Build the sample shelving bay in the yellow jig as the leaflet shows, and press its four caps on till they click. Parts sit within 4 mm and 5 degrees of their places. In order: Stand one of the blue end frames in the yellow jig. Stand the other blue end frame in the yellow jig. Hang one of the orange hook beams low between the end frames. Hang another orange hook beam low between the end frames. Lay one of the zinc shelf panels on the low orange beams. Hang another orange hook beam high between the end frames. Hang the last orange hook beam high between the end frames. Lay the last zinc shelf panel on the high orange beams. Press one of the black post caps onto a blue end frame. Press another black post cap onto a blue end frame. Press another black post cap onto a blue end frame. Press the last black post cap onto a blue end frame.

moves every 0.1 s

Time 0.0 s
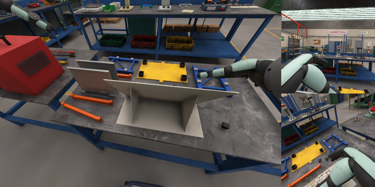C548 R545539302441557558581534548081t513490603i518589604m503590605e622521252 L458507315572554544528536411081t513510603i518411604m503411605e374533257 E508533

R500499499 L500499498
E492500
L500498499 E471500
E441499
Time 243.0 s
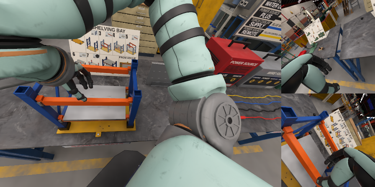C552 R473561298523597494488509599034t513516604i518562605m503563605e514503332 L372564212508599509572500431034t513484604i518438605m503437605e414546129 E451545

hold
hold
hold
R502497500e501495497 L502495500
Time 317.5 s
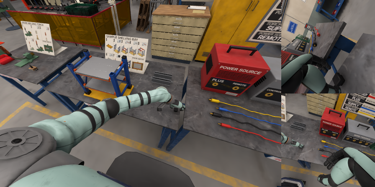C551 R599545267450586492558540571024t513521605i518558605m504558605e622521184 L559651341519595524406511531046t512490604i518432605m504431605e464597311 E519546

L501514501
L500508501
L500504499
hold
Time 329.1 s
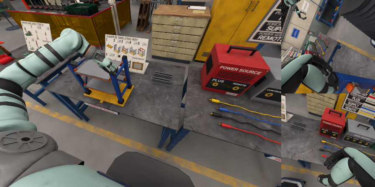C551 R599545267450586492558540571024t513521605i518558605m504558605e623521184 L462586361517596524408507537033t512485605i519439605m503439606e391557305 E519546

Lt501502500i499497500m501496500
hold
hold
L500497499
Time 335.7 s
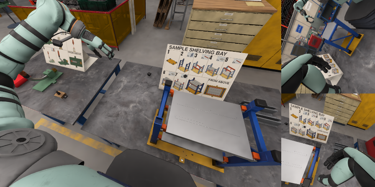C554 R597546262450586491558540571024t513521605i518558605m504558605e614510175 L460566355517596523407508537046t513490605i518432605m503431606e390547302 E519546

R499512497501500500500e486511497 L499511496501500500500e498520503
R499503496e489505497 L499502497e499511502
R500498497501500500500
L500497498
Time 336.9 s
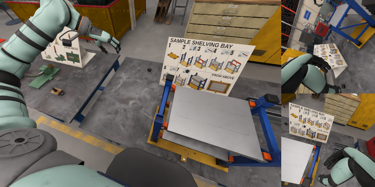C555 R596542259451587492558539571024t513521605i518558605m504558605e609508171 L469566361514595526401512511046t513490605i518432605m504431606e392551304 E519546

L530517527500482497500
L532520528500482497500
L532523528500482497500
L532525528500483497500
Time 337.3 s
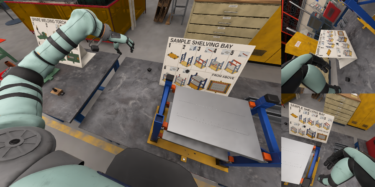C555 R596542259451587492558539571024t513521605i518558605m504558605e608507171 L482576373511596528403515484046t513490605i518432605m504431606e402557312 E519546

L532527527500483497500
L531529527501483497500
L529531526501484497500
L528532525501485497500
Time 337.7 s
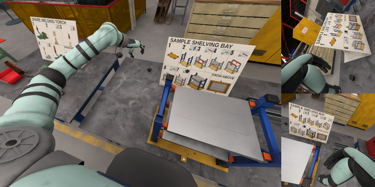C555 R596542259451587492558539571024t513521605i518558605m504558605e608507171 L496590385508595529410519461046t513490605i518432605m504431606e415566318 E519546

L528534525500485497500
L527535524500485498500
L525537523501485498500
L522538522501486498500
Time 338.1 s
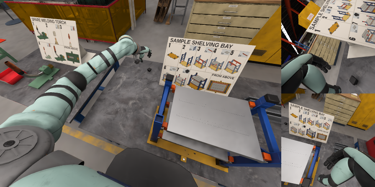C555 R596542259451587492558539571024t513521605i518558605m504558605e608507171 L507607396505596529421521442046t513490605i518432605m504431606e431574321 E519546

L519538519501487498500
L515536515501489498500
L509528510501493499500
L503518505501496500500
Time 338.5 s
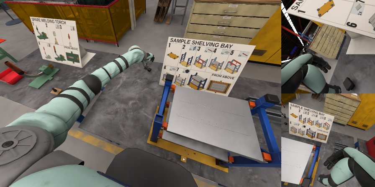C555 R596542259450587492558540571024t513521605i518558605m504558605e608507171 L513621402503596529430523432046t513490605i518432605m504431606e445579320 E519546

L500508501
hold
hold
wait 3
L499498500
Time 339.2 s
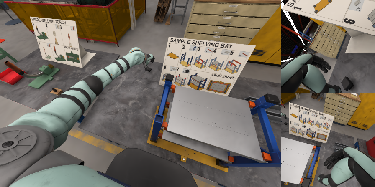C555 R596542259450586492558540571024t513521605i518558605m504558605e608507171 L513622403502595530431523431046t513490605i518432605m504431606e446580320 E519546

hold
hold
hold
L499503500
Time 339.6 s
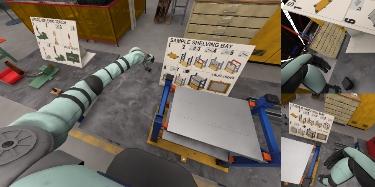C555 R596542259450586492558540571024t513521605i518558605m504558605e608507171 L513623403502595530431523431046t513490605i518432605m504431606e447580320 E519546

L498509501
L499516501499501500500
L499520502
L499521503500501500500
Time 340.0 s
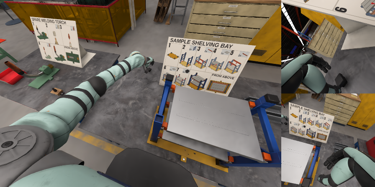C555 R596542259450587492558540571024t513521605i518558605m504558605e608507171 L513631404503596529430522432046t513490605i518432605m504431606e450581319 E519546

L499519502
L500514501
L499508500
L499502499
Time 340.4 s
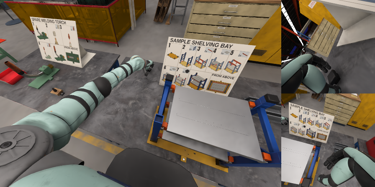C555 R596542259450586492558540571024t513521605i518558605m504558605e608507171 L513637405503596529430522432046t513490605i518432605m504431606e456581318 E519546

L499499499
hold
Lt500497500i500503500m500503500
Lt500494500i500505500m500506500
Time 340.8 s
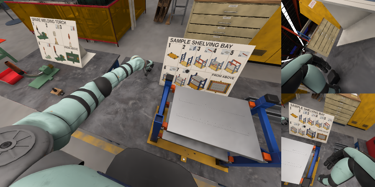C555 R596542259450586492558540571024t513521605i518558605m504558605e608507171 L513637405503596529430522432043t513489605i518433605m504433606e456581318 E519546

Li500505500
Lt500495500i500505500m500506500
Lt500496500i500506500m500506500
Lt500496500i500505500m500506500
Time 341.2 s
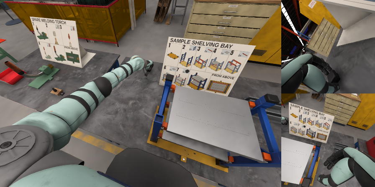C555 R596542259450586492558540571024t513521605i518558605m504558605e608507171 L513637405503596529430522432030t513483605i518440605m504440606e456581318 E519546

Lt500496500i500506500m500506500
Lt500495500i500506500m500506500
Lt500495500i500506500m500506500
Lt500496499i500502499m500502499
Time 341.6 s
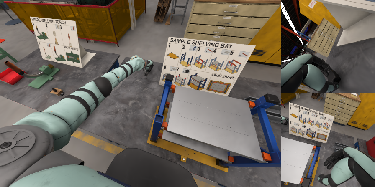C555 R596542259450586492558540571024t513521605i518558605m504558605e608507171 L513637406503596529430522432024t513481605i518445606m504445606e456581319 E519546

Lt501490497i500505498m500503498
Lt501484495i499508497m500504497
Lt501484496m500505498
Lt501484496i499510497m500506498
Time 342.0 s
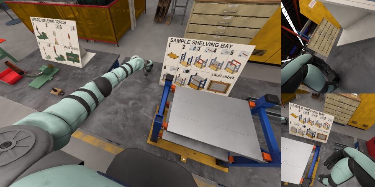C555 R596542259450586492558540571024t513521605i518558605m504558605e608507171 L513637405503596529430522432022t513479604i517445605m503445605e456581318 E519546

Li500510497
hold
hold
hold
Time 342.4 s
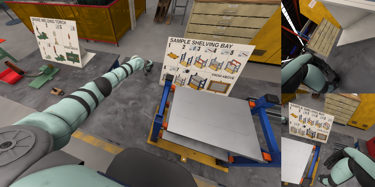C555 R596542259450586492558540571024t513521605i518558605m504558605e608507171 L513637405503596529430522432022t513479604i518445605m503445605e456581318 E519546

L500493498
L500488498501500499500
L499483498
L499480498
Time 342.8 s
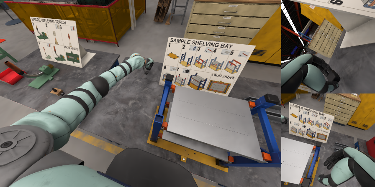C555 R596542259450586492558540571024t513521605i518558605m504558605e608507171 L513633405503595530430523432022t513479604i518445605m503445605e453581319 E519546

L499483498
L499489499
L499494499
hold
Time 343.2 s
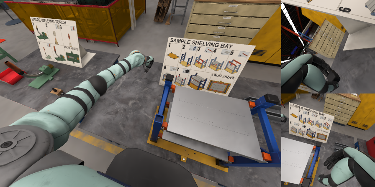C555 R596542259450586492558540571024t513521605i518558605m504558605e608507171 L513628405503595530430523432022t513479604i518445605m503445605e451580320 E519546

L499498498
hold
hold
L499487499
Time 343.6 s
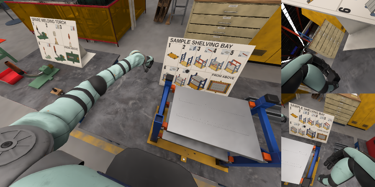C555 R596542259450586492558540571024t513521605i518558605m504558605e608507171 L513628405503595529430523432022t513479604i518445605m503445605e451580320 E519546

L499477499
L499482499
hold
hold
hold
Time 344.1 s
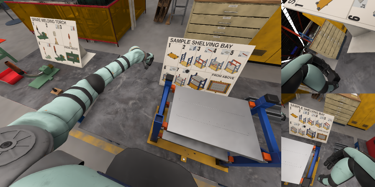C555 R596542259450586492558540571024t513521605i518558605m504558605e608508171 L513622405503595530430523432022t513479604i518445605m503445605e449578320 E519546

B496501500
B484502499
B469503499
B457504498
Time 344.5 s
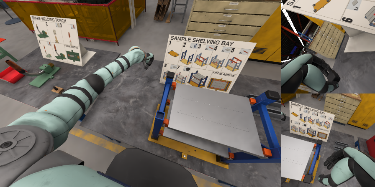C555 R595543258450586492558540571024t513521605i518558605m504558605e606507167 L513623404503596529430523432022t513479604i518445605m503445605e447578317 E519546

B451505498
B450505498
B456504498
L501503503 B468503499
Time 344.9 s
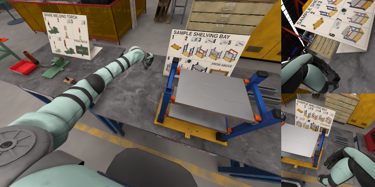C555 R596542259451587493558539572024t513521605i518558605m504558605e609508173 L514621406504595530430524433022t513479604i518445605m503445605e450579323 E519546

B484502500
hold
hold
hold
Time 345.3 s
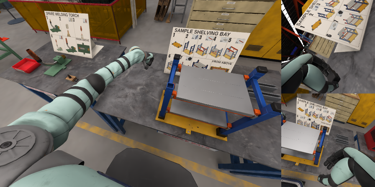C555 R596543259450586492558540571024t513521605i518558605m504558605e608507171 L513623405503596529430523432022t513479604i518445605m503445605e449578320 E519546

hold
hold
hold
hold
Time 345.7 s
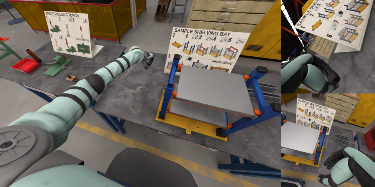C555 R596542259450587492558539571024t513521605i518558605m504558605e608508171 L513622405504595530430524432022t513479604i518445605m503445605e449579321 E519546

hold
hold
L500489494500500501500t500484496
L502478488500500502500
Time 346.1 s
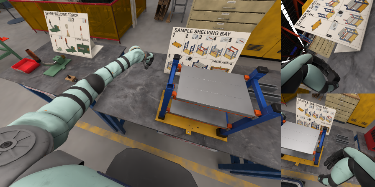C555 R596542259450586492558540571024t513521605i518558605m504558605e608507171 L514621404503596529430523432022t513479604i518445605m503445605e448578320 E519546

L503467481499501503500
L505460474499503503500
L505457471499506503500
L505456470499509503500
